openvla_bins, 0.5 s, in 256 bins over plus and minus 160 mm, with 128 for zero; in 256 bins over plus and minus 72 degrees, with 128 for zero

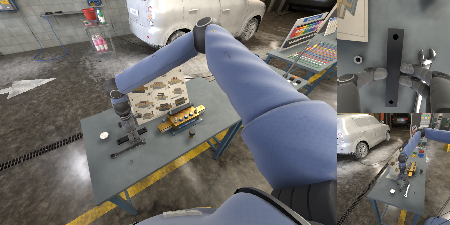R -228 148 817, 1 71 71, 53 60 -61, 26, tips 0 -26 157, 15 23 160, -15 23 160. Base. Head -15 46. Camera 696, 0 -69 -72

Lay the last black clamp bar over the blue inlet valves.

128 121 120 130 126 129 19 128 128 128 128 128 128 128 128 128 128 128 128 128 128
